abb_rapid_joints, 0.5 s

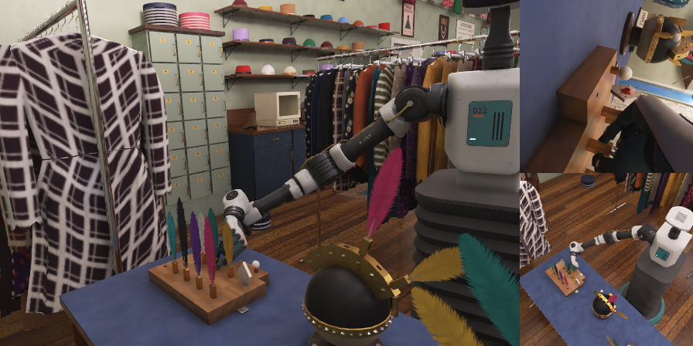R joints 8 52 37 -46 68 0, 449 -581 58, 85 -14 -50, 16 99 -1, 4, tips 15 32 124, 16 59 126, 6 44 74, -10 40 66, -22 39 59. Torso joints 332. Base. Camera 1095 97 506, -76 -61 -21, -61 79 -5
MoveAbsJ [7.7,52.4,37.2,-46.1,68.0,-0.3], vmax, fine, tool0;
g_MoveTo 4.0;
Set_thumb [15.2,32.2,124.3];
Set_index [16.1,59.0,126.2];
Set_middle [6.5,43.5,74.1];
Set_ring [-10.0,40.2,65.8];
Set_little [-21.6,39.4,59.5];
Set_torso [332.4];
Set_base [0.0,0.0,0.0];

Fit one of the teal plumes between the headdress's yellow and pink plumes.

MoveAbsJ [2.3,56.2,45.0,-41.8,64.6,3.2], vmax, fine, tool0;
g_MoveTo 0.0;
Set_thumb [16.2,38.2,122.3];
Set_index [17.1,50.9,123.1];
Set_middle [6.5,43.7,69.5];
Set_ring [-9.9,40.2,61.3];
Set_little [-20.6,39.4,56.4];
Set_base [0.0,-0.1,0.0];
